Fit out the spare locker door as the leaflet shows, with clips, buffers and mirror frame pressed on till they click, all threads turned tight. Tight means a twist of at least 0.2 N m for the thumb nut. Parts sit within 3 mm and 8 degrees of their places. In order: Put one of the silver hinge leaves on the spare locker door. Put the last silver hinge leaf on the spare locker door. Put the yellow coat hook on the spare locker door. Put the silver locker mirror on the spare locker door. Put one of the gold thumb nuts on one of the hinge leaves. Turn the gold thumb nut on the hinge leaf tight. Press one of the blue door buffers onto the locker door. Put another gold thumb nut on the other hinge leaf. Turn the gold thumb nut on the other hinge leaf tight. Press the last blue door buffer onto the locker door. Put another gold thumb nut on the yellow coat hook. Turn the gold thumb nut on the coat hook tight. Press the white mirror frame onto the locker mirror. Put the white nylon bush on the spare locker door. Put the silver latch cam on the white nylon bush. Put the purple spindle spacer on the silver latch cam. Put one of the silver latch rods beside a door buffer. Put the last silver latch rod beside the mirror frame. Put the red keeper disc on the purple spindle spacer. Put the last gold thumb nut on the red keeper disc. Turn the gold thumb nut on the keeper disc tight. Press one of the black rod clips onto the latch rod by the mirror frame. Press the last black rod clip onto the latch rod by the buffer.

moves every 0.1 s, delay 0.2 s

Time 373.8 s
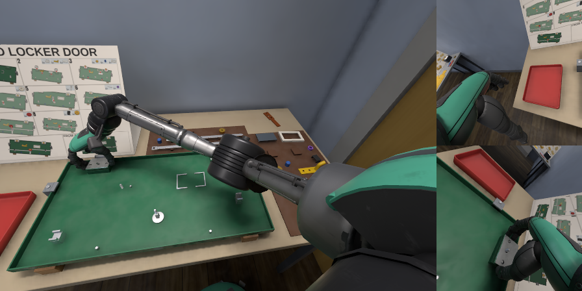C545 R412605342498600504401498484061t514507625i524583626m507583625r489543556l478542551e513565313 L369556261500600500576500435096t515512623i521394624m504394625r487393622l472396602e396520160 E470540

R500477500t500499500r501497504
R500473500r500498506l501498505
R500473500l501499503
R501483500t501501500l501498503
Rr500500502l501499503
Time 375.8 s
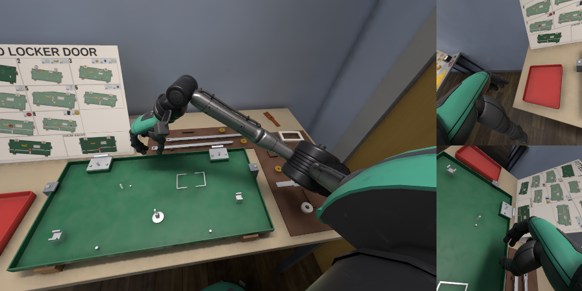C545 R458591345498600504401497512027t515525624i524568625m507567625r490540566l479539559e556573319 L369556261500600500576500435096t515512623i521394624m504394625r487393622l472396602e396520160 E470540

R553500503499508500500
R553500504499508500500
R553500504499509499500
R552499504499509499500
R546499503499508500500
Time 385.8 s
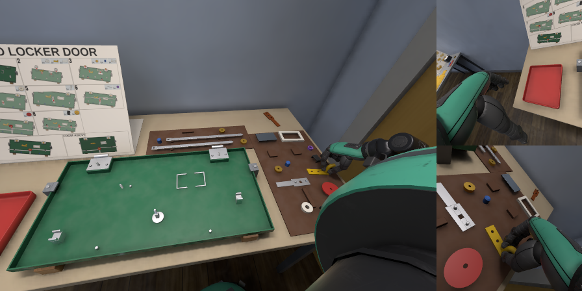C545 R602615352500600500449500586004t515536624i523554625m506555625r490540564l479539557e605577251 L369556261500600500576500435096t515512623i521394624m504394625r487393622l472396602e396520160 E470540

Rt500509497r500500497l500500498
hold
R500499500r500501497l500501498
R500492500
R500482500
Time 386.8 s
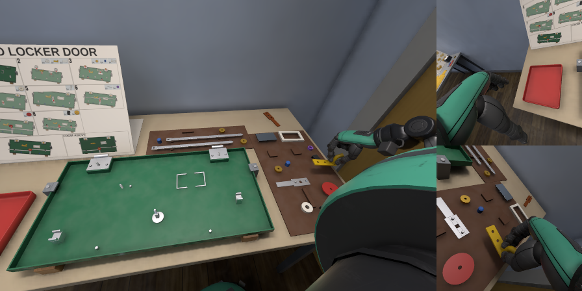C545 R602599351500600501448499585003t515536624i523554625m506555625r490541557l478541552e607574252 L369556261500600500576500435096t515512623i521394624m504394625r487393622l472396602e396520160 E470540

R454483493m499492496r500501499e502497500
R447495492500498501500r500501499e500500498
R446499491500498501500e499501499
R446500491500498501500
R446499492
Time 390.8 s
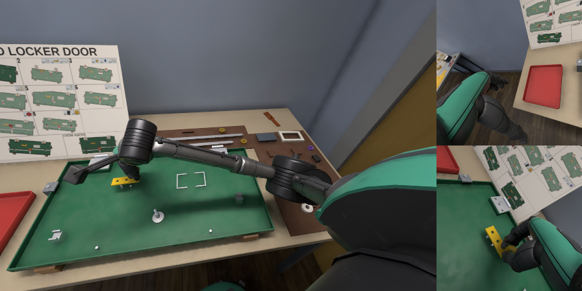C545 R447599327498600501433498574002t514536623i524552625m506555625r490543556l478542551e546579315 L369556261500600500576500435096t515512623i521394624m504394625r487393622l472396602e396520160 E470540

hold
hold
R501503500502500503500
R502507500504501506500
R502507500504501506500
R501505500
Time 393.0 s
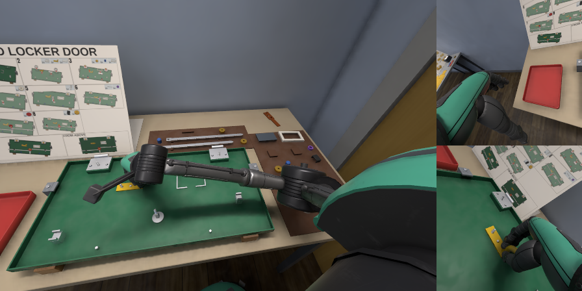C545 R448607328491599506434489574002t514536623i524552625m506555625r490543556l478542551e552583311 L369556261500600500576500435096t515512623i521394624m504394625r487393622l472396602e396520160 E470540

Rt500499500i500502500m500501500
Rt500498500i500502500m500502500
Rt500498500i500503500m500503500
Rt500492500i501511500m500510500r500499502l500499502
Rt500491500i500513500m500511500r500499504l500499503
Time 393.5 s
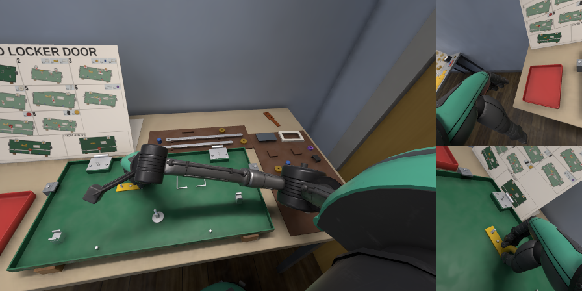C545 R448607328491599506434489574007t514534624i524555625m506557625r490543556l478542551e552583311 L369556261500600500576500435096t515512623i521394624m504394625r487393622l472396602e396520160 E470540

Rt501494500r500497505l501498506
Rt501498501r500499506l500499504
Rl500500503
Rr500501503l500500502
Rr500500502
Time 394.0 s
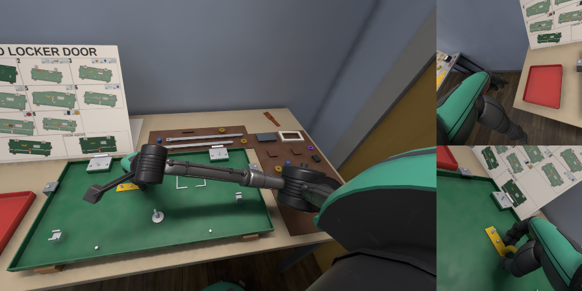C545 R448607328491599506434489574028t515525624i524568625m506568625r490540562l478540556e552583311 L369556261500600500576500435096t515512623i521394624m504394625r487393622l472396602e396520160 E470540

R500498500m501500500r500500502
R500496500l501500501
R500492500r500500501
R500486500
R500479500l500499501
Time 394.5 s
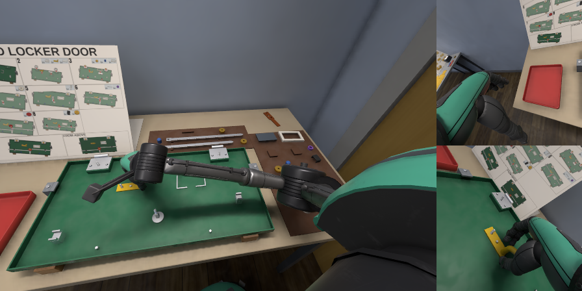C545 R448606328491599506434489574028t515525625i524568625m507569625r490540566l479540559e552583311 L369556261500600500576500435096t515512623i521394624m504394625r487393622l472396602e396520160 E470540

R500474500
R499471499
R499474500
R500486500
hold
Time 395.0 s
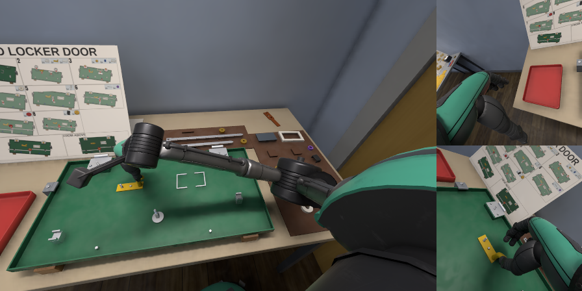C545 R447593327490599506434489574028t515525625i524568625m507569625r490540566l479539560e549580314 L369556261500600500576500435096t515512623i521394624m504394625r487393622l472396602e396520160 E470540

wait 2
Rt500497500i500504501m499498499
Rt500487502i498515503m498486489
Rt500475501i495527501m499476471
Rt500469498i495529497m500480459
Rt500476497i494520496m501493466
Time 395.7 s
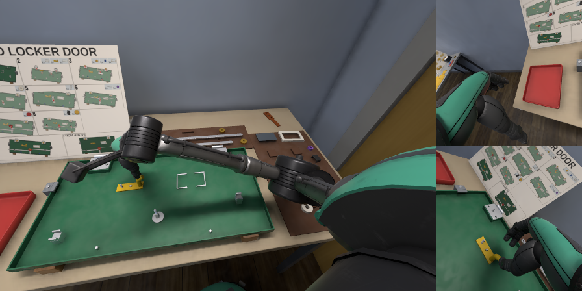C545 R447592327491599506434489574033t515521625i524575627m505563622r490540566l479539560e547579314 L369556261500600500576500435096t515512623i521394624m504394625r487393622l472396602e396520160 E470540

Rm501499484
Ri497503499m501499494
Rm500499496
hold
R504499503t500508501i500491501
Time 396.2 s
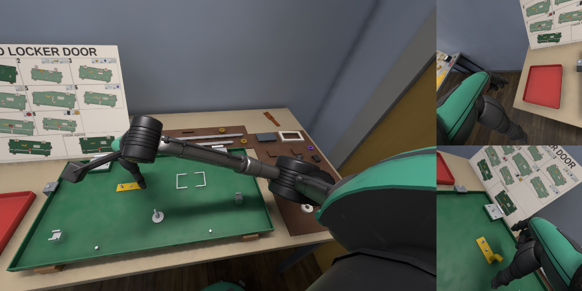C545 R447592327491599506434489574071t515489623i516605624m506544578r490540566l479539560e547579314 L369556261500600500576500435096t515512623i521394624m504394625r487393622l472396602e396520160 E470540

R514499511500502500500t500514502i500485502e514495504
R526499519500504500500t500514499i500485496
R536498526499505499500t500512493i500487489
R542498530499506499500t500511486i500489484
R544498532499506499500t501509486i500497492
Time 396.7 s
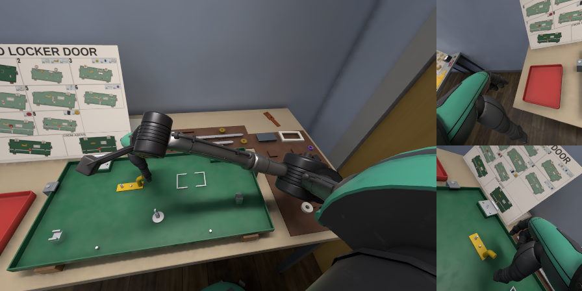C545 R453591332491599507436489576050t515501624i515590624m506543575r490540566l479539560e554578316 L369556261500600500576500435096t515512623i521394624m504394625r487393622l472396602e396520160 E470540

R544498533499506499500i500498495
R544498532499506499500t500503499i501497498m500500499l500500499
R545498531499507500500t499500500i500499499l501500500
R547499529499507500500t500500499i500501500e540478493
R548500528499506499500
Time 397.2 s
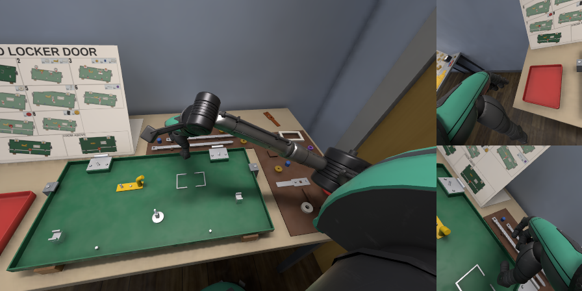C545 R477590349493600506445491583032t516514609i516579609m506543574r490540566l479539560e574572314 L369556261500600500576500435096t515512623i521394624m504394625r487393622l472396602e396520160 E470540

R548500527499506499500t500500499m500500501
R548499527499507499500
R548499526499507499500
R548500526499506499500
R549500527499506499500
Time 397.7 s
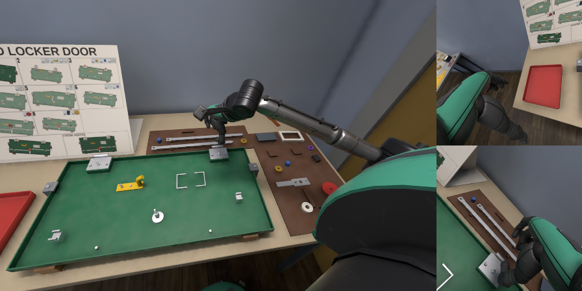C545 R503590364494600505456493589032t516514608i516580609m506543574r490540566l479539560e595559309 L369556261500600500576500435096t515512623i521394624m504394625r487393622l472396602e396520160 E470540

R549500527498507499500
R548500526499507499500
R548499526499507499500
R549499527499507499500
R548502526499506499500
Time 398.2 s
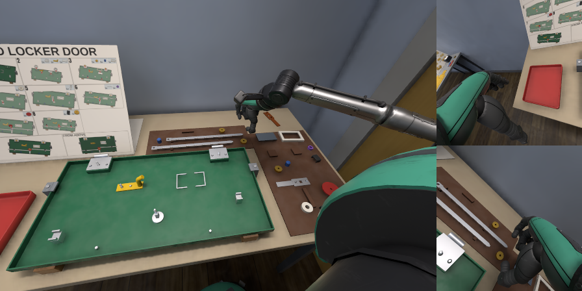C545 R529590379496600503467496594032t515514608i516580609m506543575r490540566l479539560e607538303 L369556261500600500576500435096t515512623i521394624m504394625r487393622l472396602e396520160 E470540

R546509525499506498500
R539520521500507498500
R524536513500506499500
R510542506500505499500
R503536501499504499500
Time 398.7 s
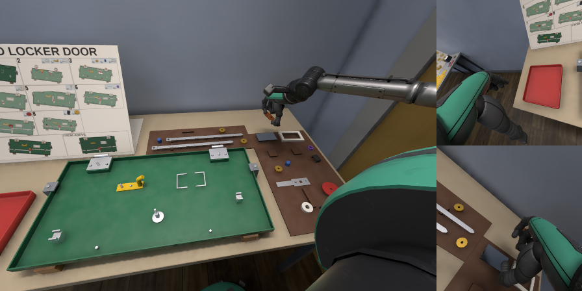C545 R553594392498600501478498598032t515514608i516580609m506543575r490540566l479539560e609524302 L369556261500600500576500435096t515512623i521394624m504394625r487393622l472396602e396520160 E470540

R500524500500503499500
R499511499
R499503499
hold
hold
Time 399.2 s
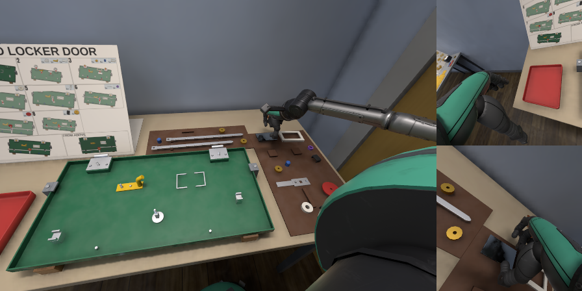C545 R556610394499600501484499599032t515514608i516580609m506543575r490540566l479539560e608539302 L369556261500600500576500435096t515512623i521394624m504394625r487393622l472396602e396520160 E470540

R500506500500499500500
R499512500
R499516500500499500500
R500516500
R500515499
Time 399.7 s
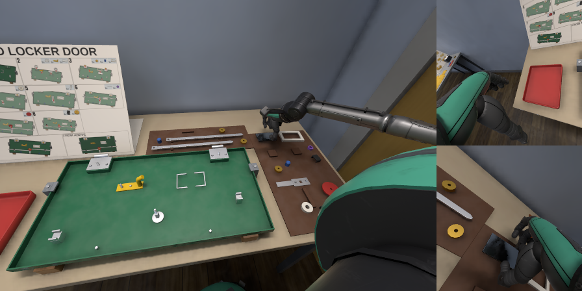C545 R556613394499600501483499599032t515514608i516580609m506543575r490540566l479539560e608541302 L369556261500600500576500435096t515512623i521394624m504394625r487393622l472396602e396520160 E470540

R500511499
R500506500
hold
hold
hold
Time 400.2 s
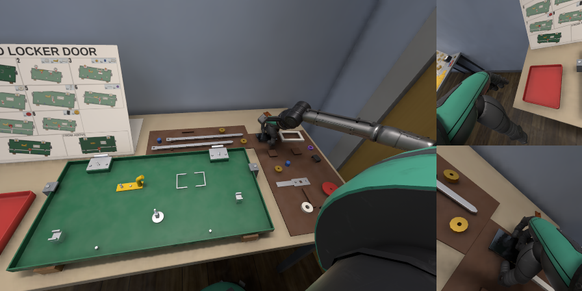C545 R556619394500600501483499599032t515514608i516580609m506543575r490540566l479539560e607546302 L369556261500600500576500435096t515512623i521394624m504394625r487393622l472396602e396520160 E470540

Rt501505498i501495498
hold
hold
Rt500501500i500499500
Rt500504499i501495498m500500498r500500499l500500499
Rt500509498i501490497m500500497r500500497l500500497
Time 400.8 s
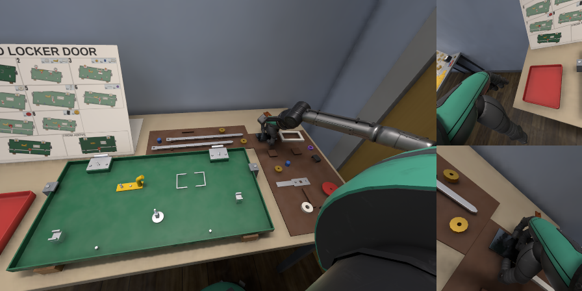C545 R556619394500600501483499599026t516518607i516576608m506543575r490540566l479539560e607546302 L369556261500600500576500435096t515512623i521394624m504394625r487393622l472396602e396520160 E470540

Rt501513497i502487496m500500497
Rm500500497r500500497l501500497
Rt501513497m500500497r500500497
Rm501500497r500500497l501501498
Rm501500497r500500497l500500498
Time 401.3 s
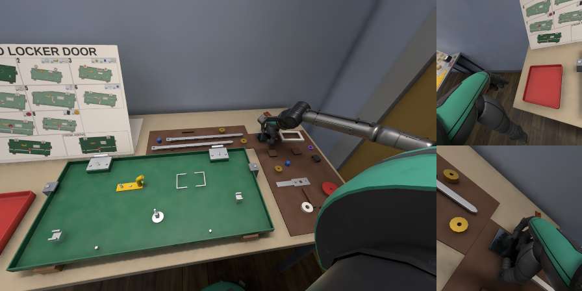C545 R556619394500600501483499599024t516520606i517574607m506544570r490540563l479539556e607546302 L369556261500600500576500435096t515512623i521394624m504394625r487393622l472396602e396520160 E470540

Rm500500497r500500497l500500498
hold
R500496500m500500497r500501498l500501498
R500488500
R500478500
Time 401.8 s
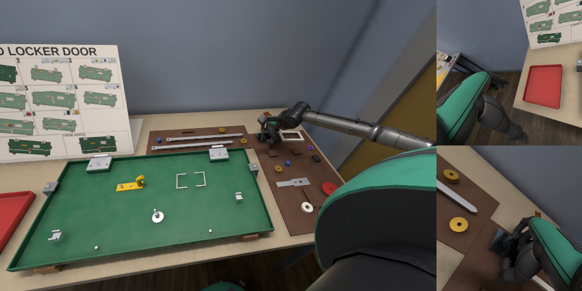C545 R556619394500600501483499599024t516520606i517574607m506544566r490540559l479539553e607546302 L369556261500600500576500435096t515512623i521394624m504394625r487393622l472396602e396520160 E470540

R501468500m500501498r499501499l500501499
R500460499
R500455500
R500456500r500501499l500501500
R500462500
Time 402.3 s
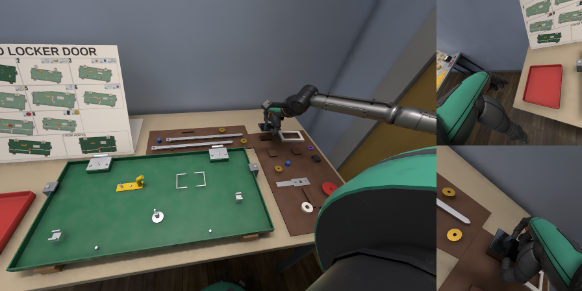C545 R556604394500600501483499599024t516520606i517574607m507545563r490541557l478541551e608535302 L369556261500600500576500435096t515512623i521394624m504394625r487393622l472396602e396520160 E470540

R500473500e501487497
R500488500e501497498
hold
hold
hold
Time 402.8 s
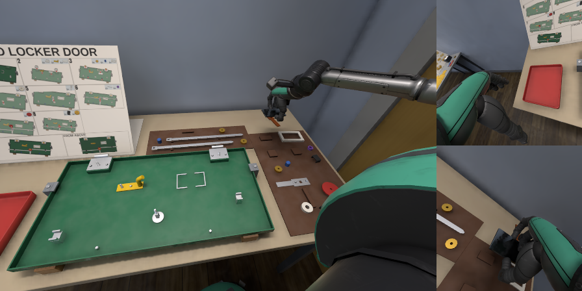C545 R556590394500600501483499599024t516520606i517574607m507545562r490542556l478542551e609523301 L369556261500600500576500435096t515512623i521394624m504394625r487393622l472396602e396520160 E470540

hold
B499500500
B492499501
B479498502
B464496502
B453495503
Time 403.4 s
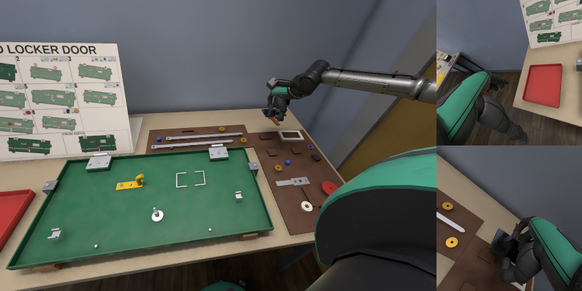C545 R556590393500600500483500599024t516520606i517574607m507545562r490542556l478542551e609523301 L370556261500600500576500435096t515512623i521394624m504394625r487393622l472396602e396520160 E470540

B446494504
B443494504
B446494504
B453495503
Rt502513497r500501499 B464496502
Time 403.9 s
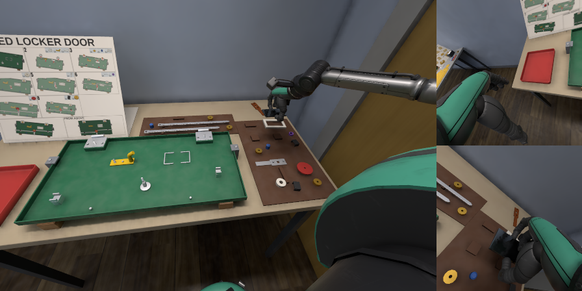C545 R556590394499600501483499599024t516520606i517574607m507545562r490542556l478542551e607523304 L369556261500600500576500435096t515512623i521394624m504394625r487393622l472396602e393520163 E470540

B478498502
hold
hold
hold
hold
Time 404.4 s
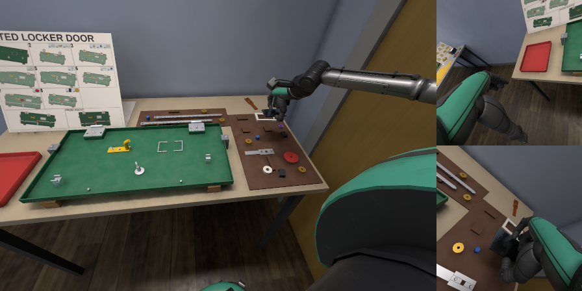C544 R556589394499600501483499599024t516520607i517574607m507545562r490543556l478542551e608523302 L369556261500600501576501435096t515512623i521394624m504394625r487393622l472396602e395520161 E470540

hold
hold
hold
hold
hold
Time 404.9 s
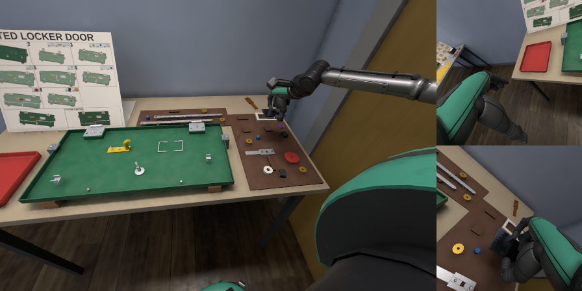C545 R556590394499600501483499599024t517520607i517574607m507545562r490543556l478542551e608523302 L369556261500600500576500435096t515512623i521394624m504394625r487393622l472396602e395520160 E470540

hold
R491499497
R480500494
R468501492
R459500490
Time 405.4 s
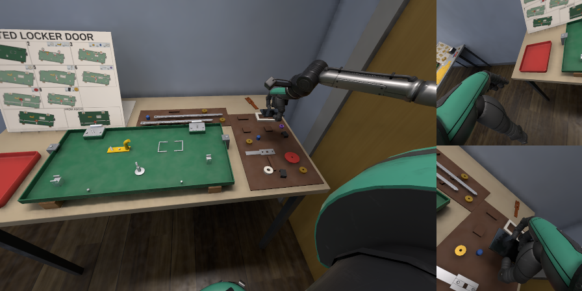C545 R553590393499600501483499599024t517520607i517574607m507545562r490543556l478542551e609525302 L369556261500600500576500435096t515512623i521394624m504394625r487393622l472396602e396520160 E470540

R452499488500501500500
R448499487
R446499486
R447499486
R447499486
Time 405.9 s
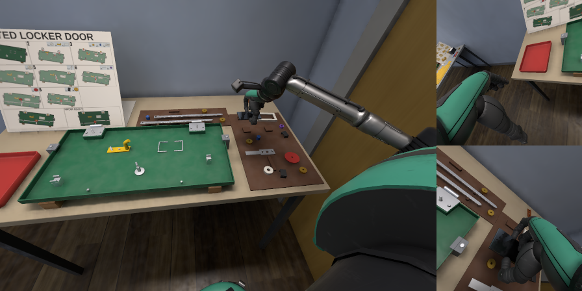C545 R529590387499600500484499599024t517520607i517574607m507545562r490543556l478542551e601552307 L369556261500600500576500435096t515512623i521394624m504394625r487393622l472396602e396520160 E470540

R447500486500501500500
R448500487
R448500487e458512515
R448500486e457509514
R448500486500500500500e455508511
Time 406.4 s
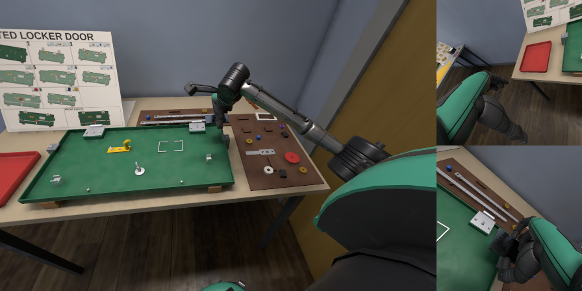C545 R501590379499600500485500599024t517520607i517574607m507545562r490543556l478542551e580566316 L369556261500600500576500435096t515512623i521394624m504394625r487393622l472396602e396520160 E470540

R448500486e453506509
R449500487500501500500e454503506
R452509487e458504502
R457520489
R472534493
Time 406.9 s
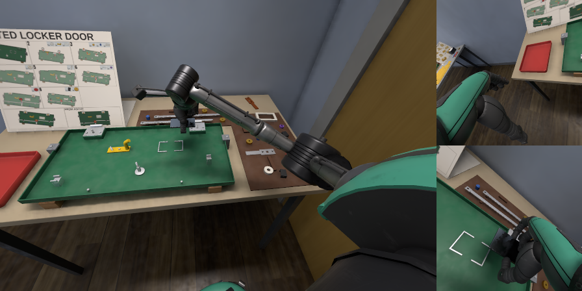C545 R473590372500600500486500599024t517520607i517574607m507545562r490543556l478542551e556570321 L369556261500600500576500435096t515512623i521394624m504394625r487393622l472396602e396520160 E470540

R488542496
R498538499500501500500
R501527500
R501514500
hold
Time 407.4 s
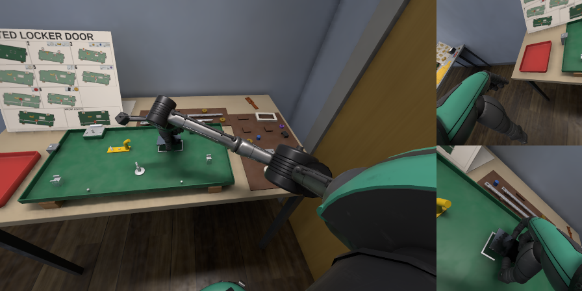C545 R462608369501600499487501599024t517520607i517574607m507545562r490543556l478542551e545575318 L369556261500600500576500435096t515512623i521394624m504394625r487393622l472396602e396520160 E470540

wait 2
R500500500
hold
R501501499498499499500
R503502498495499498500
R503503498493499497500
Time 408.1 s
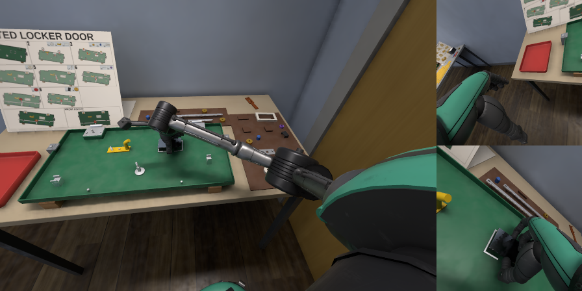C545 R462611369501600499487501599024t517520607i517574607m507545562r490543556l478542551e546576317 L369556261500600500576500435096t515512623i521394624m504394625r487393622l472396602e396520160 E470540

R502503499493499496500
R501503499495500497500
R500503500
R499503500
R497502500
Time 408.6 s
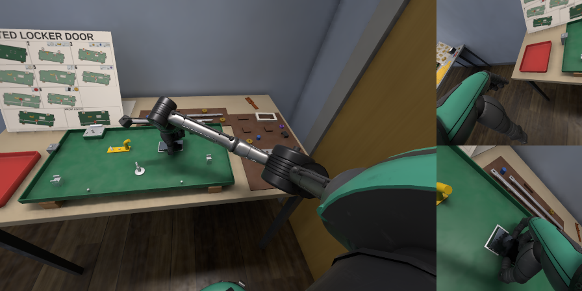C545 R464613368506599489486512598024t517520607i517574607m507545562r490543556l478542551e544575318 L369556261500600500576500435096t515512623i521394624m504394625r487393622l472396602e396520160 E470540

R497502500500500501500
R498502500500500503500
R500502501500500503500
R500502503500500502500
R499502504501500501500
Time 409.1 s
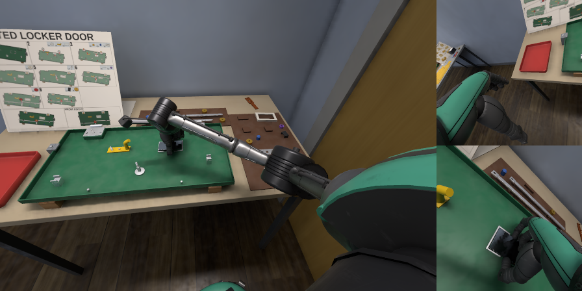C545 R462613368503599490486511598024t517520607i517574607m507545562r490543556l478542551e543576317 L369556261500600500576500435096t515512623i521394624m504394625r487393622l472396602e396520160 E470540

R499503502504500501500
R500503501506500501500
R500502500506500500500t502514496i501490498
R500502500504500500500e504499501
R500502500502500500500
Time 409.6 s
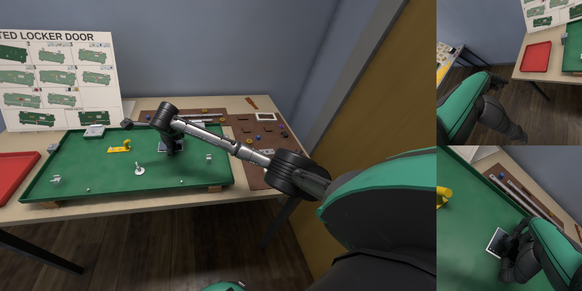C545 R462613369501600496485504599024t516519607i517573607m507545562r490543556l478542551e545577317 L369556261500600500576500435096t515512623i521394624m504394625r487393622l472396602e396520160 E470540

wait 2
R500501501t501507498i501494499
Rt500499500i500499500
Rt499499500i500501500
R500501501t498499500i500501500
Rt498499500i500502500
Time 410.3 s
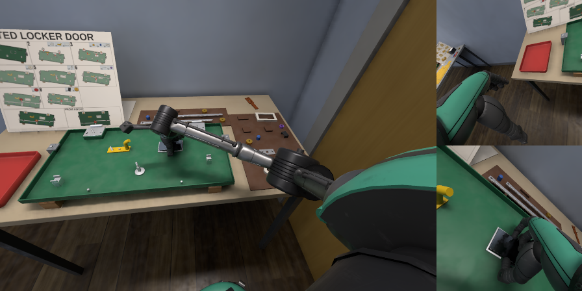C545 R462613369501600499485501599025t517519607i516574607m507545562r490543556l478542551e546576317 L369556261500600500576500435096t515512623i521394624m504394625r487393622l472396602e396520160 E470540

Rt500497501i500503500
Rt500497503i499504501
Rt501497503
Rt501497503i500501501
R500500500t501496502
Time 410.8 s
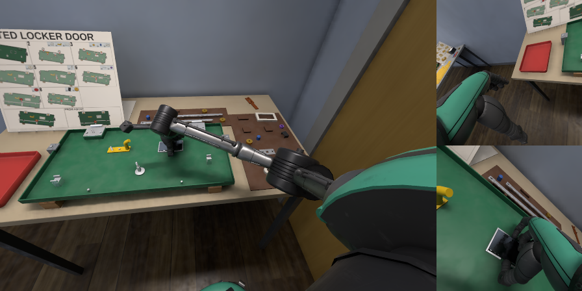C545 R462613370501600499486501599030t515516607i516578607m507545562r490543556l478542551e546576317 L369556261500600500576500435096t515512623i521394624m504394625r487393622l472396602e396520160 E470540

R500497500t501496502
R500492499
R500484500t500499501m500500501r500500501
R500477500t500502498i500500501m500499505r500499502l500500503
R500471500m500499506r500498506l501498505
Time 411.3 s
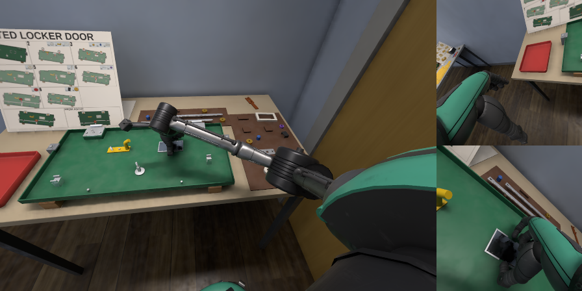C545 R462612369501600499486501599034t516513610i516579608m507545562r490543556l478542551e546576317 L369556261500600500576500435096t515512623i521394624m504394625r487393622l472396602e396520160 E470540

R500466500m500500506r500499504l500499503
R500466500m500500506r500497504l501498504
R500471500t499500500i499501500m500500505r500498504
R500483500l501499503
Rl500500502
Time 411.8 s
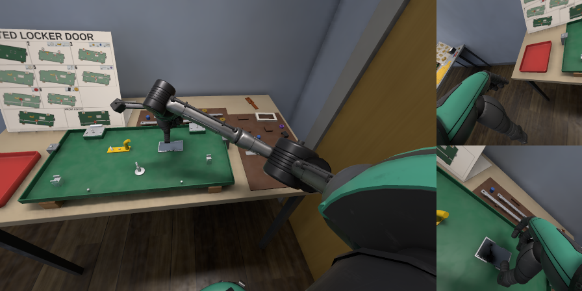C545 R462596370501600499486501599031t516515608i516579609m507544571r490541561l478540556e544572320 L369556261500600500576500435096t515512623i521394624m504394625r487393622l472396602e396520160 E470540

Rm500500501r500501501
Rr500501501
hold
Rt501498503i500503505r500500501
Rt503491511i499511513
Rt502483514i499520514
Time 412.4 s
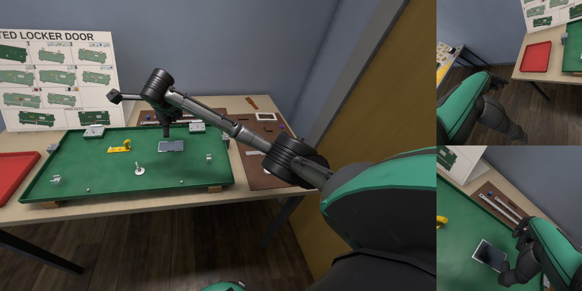C545 R462592370501600499485501599032t515515609i515580609m507544574r490540565l479539559e544570321 L369556261500600500576500435096t515512623i521394624m504394625r487393622l472396602e396520160 E470540

Rt497479510i500517508
Rt499484504i501512501
Rt499491500
Rt500497499
hold
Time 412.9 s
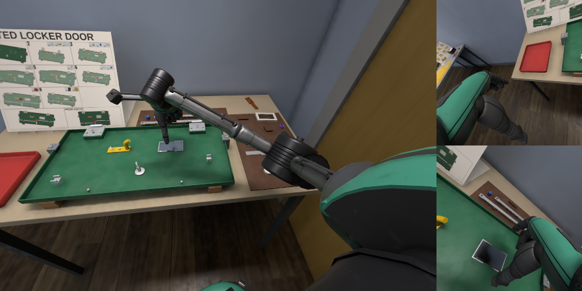C545 R462592370501600499485501599069t516490624i515605624m507544574r490540566l479539559e544570321 L369556261500600500576500435096t515512623i521394624m504394625r487393622l472396602e396520160 E470540

hold
R512499502500497500500t499508501i500490502
R526499505500494500500t500514502i500484502
R539499508500492501500t500516501i500484501e543498500
R546499510500490501500t500513500i500488500
